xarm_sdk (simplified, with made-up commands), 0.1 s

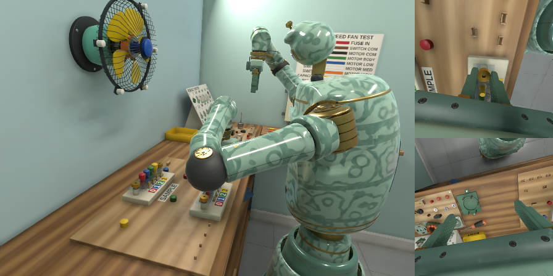R 333 -251 322, 0 0 -100, 0 100 0, 110. L 397 120 73, 0 0 -100, -99 16 0, 23. Base. Camera 250 873 426, 23 -93 -30, -96 -26 6
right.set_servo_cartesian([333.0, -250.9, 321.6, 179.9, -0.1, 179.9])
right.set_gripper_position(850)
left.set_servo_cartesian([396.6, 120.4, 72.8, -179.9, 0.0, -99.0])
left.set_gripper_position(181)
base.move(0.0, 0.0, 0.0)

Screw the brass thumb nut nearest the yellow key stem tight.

right.set_servo_cartesian([332.8, -250.4, 321.8, 180.0, -0.1, 179.9])
left.set_servo_cartesian([397.0, 120.3, 72.3, -179.6, 0.3, -104.5])
left.set_gripper_position(297)
base.move(-0.1, 0.1, 0.0)
